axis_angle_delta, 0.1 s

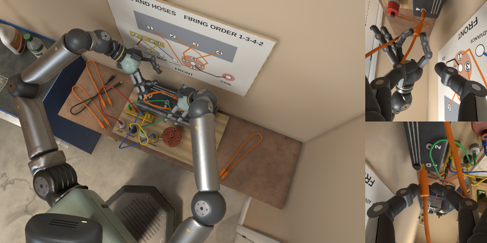R 609 205 307, -6 57 -82, -85 -46 -26, 17, tips 0 -20 145, 23 103 129, 0 15 146, -23 101 131. L 588 298 405, 39 -66 -64, 88 48 4, 25, tips 0 22 145, 23 -101 131, 0 -21 147, -23 -105 127. Base. Camera 349 -110 1309, 20 22 -96, 73 -68 0

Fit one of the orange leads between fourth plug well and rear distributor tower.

right position: -0.1 0.0 0.0; rotation: -0.97 0.21 0.15 0.4; gripper: 0.9; thumb: 0.0 0.3 0.0; index: 0.0 0.0 0.0; middle: 0.0 -0.4 0.0; ring: 0.0 0.2 -0.2
left position: -0.2 0.1 0.2; rotation: -0.44 0.51 -0.74 1.2; gripper: 2.5; thumb: 0.0 0.0 -0.1; index: 0.0 -0.1 -0.1; middle: 0.0 0.0 0.0; ring: 0.0 -1.0 -1.4
base: 0.0 0.0 0.0
